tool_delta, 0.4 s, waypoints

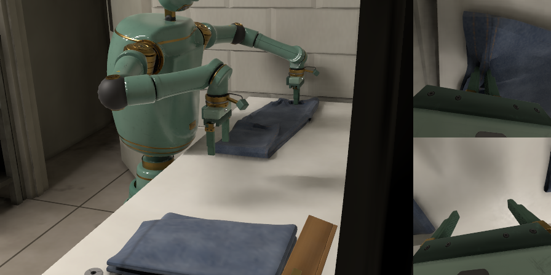R 15 551 1495, -1 100 -1, -36 -1 -93, 110. L 383 681 2373, 1 100 -1, -36 0 -93, 12. Base. Camera 700, -1 33 94, 100 4 0

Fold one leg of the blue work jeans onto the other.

R500500500501500499500 L500504502500499501497 B500500500
